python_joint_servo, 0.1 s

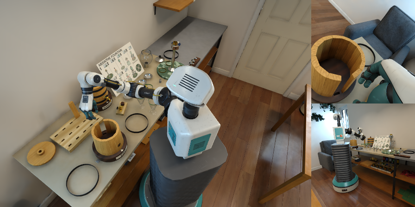R joints 37 54 108 94 -108 -24, 431 -340 1027, -15 1 -99, 47 88 -6, 33, tips 15 23 124, 22 71 126, 5 71 125, -10 40 66, -22 39 60. Torso joints 307. Base. Camera 326 397 1857, -24 -63 -74, -94 33 3
arm.servo_j([0.654, 0.937, 1.892, 1.649, -1.892, -0.411])
arm.gripper.move(0.033)
arm.move_thumb(0.015, 0.023, 0.124)
arm.move_index(0.022, 0.071, 0.126)
arm.move_middle(0.005, 0.071, 0.125)
arm.move_ring(-0.010, 0.040, 0.066)
arm.move_little(-0.022, 0.039, 0.060)
torso.move(0.307)
base.move(0.000, 0.000, 0.000)

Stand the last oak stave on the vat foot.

arm.servo_j([0.701, 0.885, 1.793, 1.431, -1.855, -0.321])
arm.gripper.move(0.034)
arm.move_thumb(0.015, 0.023, 0.125)
arm.move_index(0.023, 0.071, 0.126)
arm.move_middle(0.006, 0.071, 0.125)
arm.move_little(-0.022, 0.039, 0.059)
